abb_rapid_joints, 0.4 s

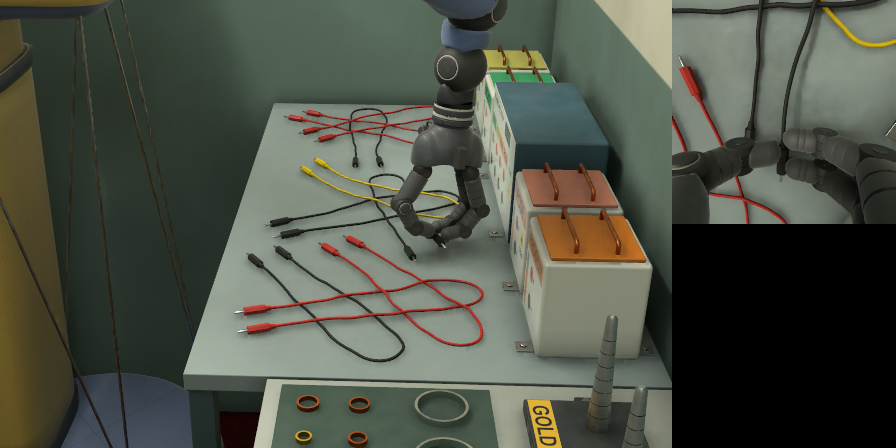R joints 88 43 -121 97 -66 -5 123, 695 -352 26, -10 -11 -99, 93 36 -13, 2, tips 0 -14 159, 15 8 160, -15 12 160. Torso joints 885. Base. Camera 604 -1704 682, -4 90 -43, 100 5 0
MoveAbsJ [87.9,42.8,-121.3,97.1,-66.0,-4.7,122.7], vmax, fine, tool0;
g_MoveTo 2.4;
Set_thumb [0.0,-14.5,158.7];
Set_index [15.2,8.4,160.4];
Set_middle [-15.2,12.4,160.4];
Set_torso [884.9];
Set_base [0.0,0.0,0.0];

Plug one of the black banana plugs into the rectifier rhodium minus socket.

MoveAbsJ [92.7,41.1,-122.0,104.7,-66.4,-7.6,109.6], vmax, fine, tool0;
g_MoveTo 0.1;
Set_thumb [0.0,-6.5,153.7];
Set_index [15.2,1.4,156.4];
Set_middle [-15.2,5.4,156.4];
Set_torso [890.2];
